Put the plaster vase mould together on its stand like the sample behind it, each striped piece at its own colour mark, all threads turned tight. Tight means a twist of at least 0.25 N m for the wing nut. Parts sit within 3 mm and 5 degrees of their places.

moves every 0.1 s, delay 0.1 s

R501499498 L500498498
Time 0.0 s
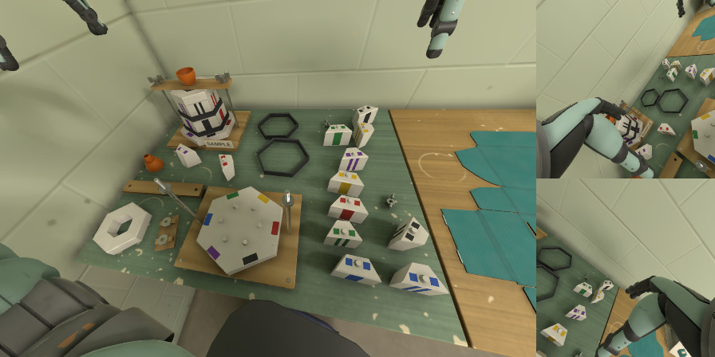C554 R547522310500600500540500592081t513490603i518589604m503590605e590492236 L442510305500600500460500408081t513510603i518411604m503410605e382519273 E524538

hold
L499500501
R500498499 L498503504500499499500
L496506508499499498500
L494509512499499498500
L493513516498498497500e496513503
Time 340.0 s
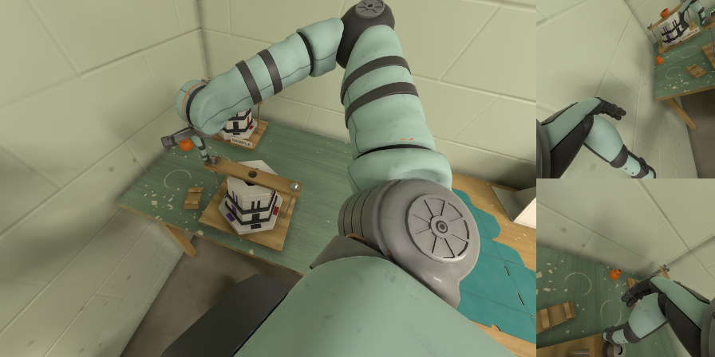C552 R464589338501600500454501589048t516507605i517568605m504568605e542518335 L392561248500600500537500407081t513511603i518412605m503410605e390527154 E458546

R517499510500506500500t497506499
R520499503500506500500t496504499
R519499497500505500500t494502500
R517500491500505500500t493500500
R513500485500505500500t493498500
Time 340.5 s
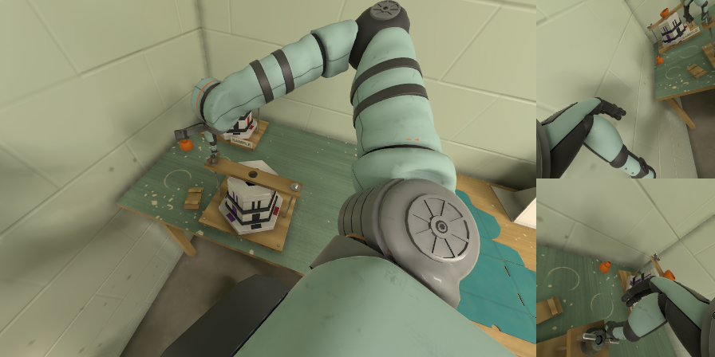C552 R472589343500600500465500594040t517516604i517568605m504568605e549518335 L392561248500600500537500407081t513511603i518412605m503410605e390527153 E458546

R507500482500505500500t494495500
R499499482501505500500t496494500
R492499484500506500500t499493500
R487499490500506500500t501493500e474493497
R485499497500505500500t503494500
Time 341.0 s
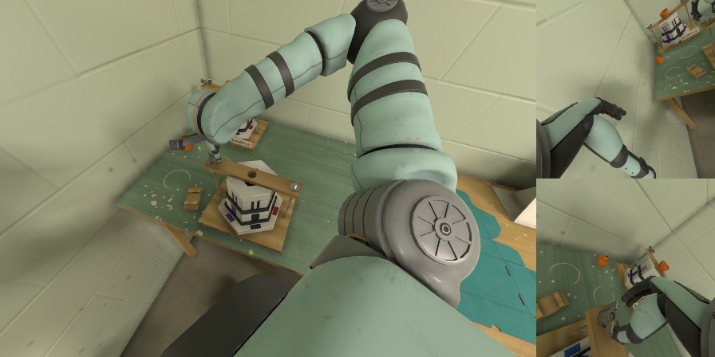C552 R473589335500600500475500597042t508514604i517568605m504568605e544515334 L392561248500600500537500407081t513511603i518412605m503410605e390527153 E458546

R486499503500505500500t504495501
R487499509500504500500t506498501
R492499514t507501501
R498499517t507504501
R505499516t505506500
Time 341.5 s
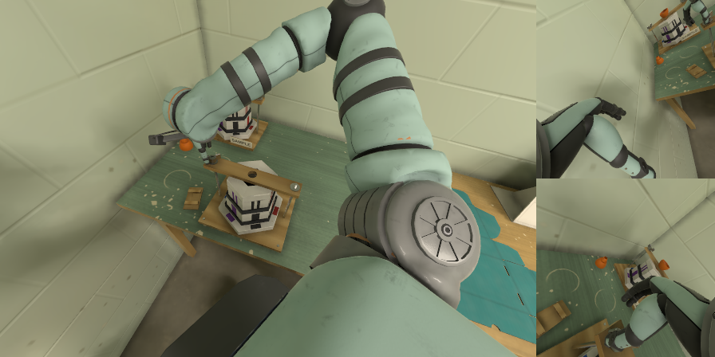C552 R466590338500600500482501598052t510504604i517568605m504568605e536515334 L392561248500600500537500407081t513511603i518412605m503410605e390527154 E458546

R511498514t503508500
R516499509t501509500
R519499503t498509500
R519499496t496507500
R517500490t494505500
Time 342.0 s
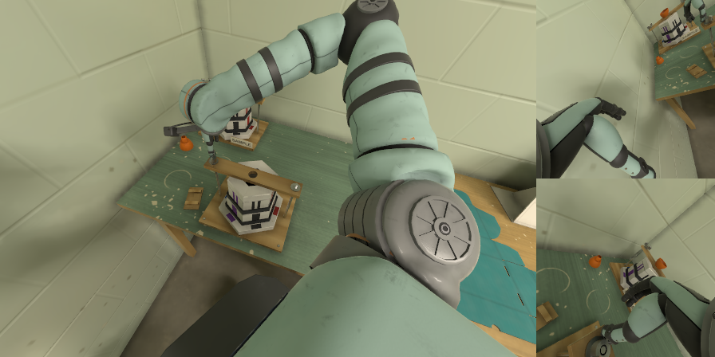C552 R471590344500600500483500598045t519510605i517568605m504568605e544516334 L392561248500600500537500407081t513511603i518412605m503410605e390527153 E458546

R511501485t492501500
R505501482t492498500
R498500482t494495500
R491500484t497493500
R488499488t499492500
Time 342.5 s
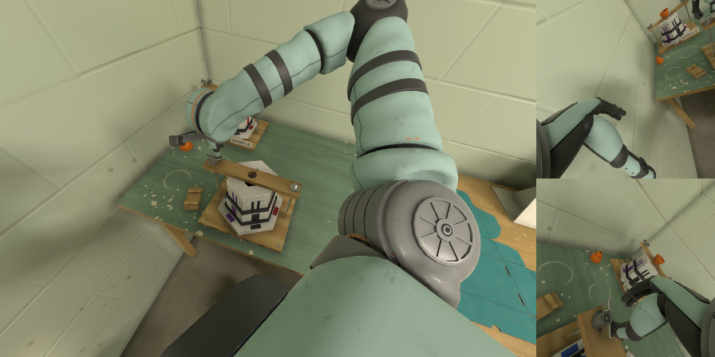C552 R474590337500600500483500598038t510518604i517568605m504568605e544515333 L392561248500600500537500407081t513511603i518412605m503410605e390527153 E458546

R487499494t502493500
R488499500t503494500
R489499503t505496500
R491499506t507498500
R494499508t508501500
